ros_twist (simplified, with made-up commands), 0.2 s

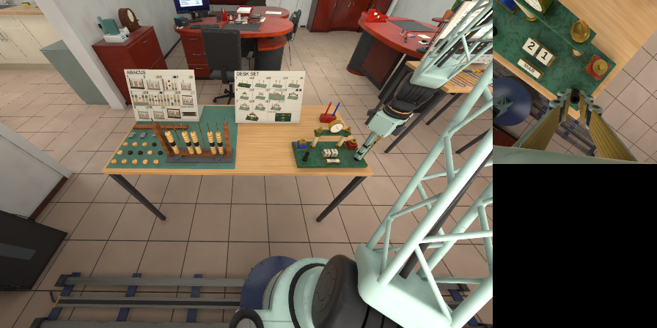R 615 -366 827, 0 0 -100, 51 -86 0, 20. Base. Camera 55 211 1447, 62 1 -79, 1 -100 0

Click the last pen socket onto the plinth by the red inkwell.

twist: {linear: {x: 0.000, y: 0.000, z: 0.000}, angular: {x: 0.00, y: 0.00, z: 0.00}}
gripper: {position: 0.034}
cmd_vel: {linear: {x: 0.000, y: 0.000}, angular: {z: 0.00}}
